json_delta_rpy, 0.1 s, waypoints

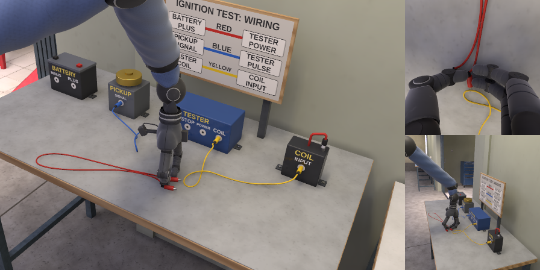R 197 -887 5, -15 3 -99, 89 -43 -15, 7, tips 0 -20 159, 15 9 159, -15 9 160. Base. Camera -716 -642 778, 78 -29 -55, -30 -95 8

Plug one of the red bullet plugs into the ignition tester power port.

{"arm": {"position": {"x": -0.6, "y": -0.3, "z": 4.3}, "rotation": {"roll": -0.2, "pitch": 0.0, "yaw": 0.1}, "grip": 0.00, "thumb": {"thumb_x": 0.0, "thumb_y": 17.6, "thumb_z": -9.0}, "index": {"index_x": 0.0, "index_y": -10.4, "index_z": -6.1}, "middle": {"middle_x": 0.0, "middle_y": -14.9, "middle_z": -7.3}}, "base": {"forward": 0.0, "left": 0.1, "turn_left": 0.0}}
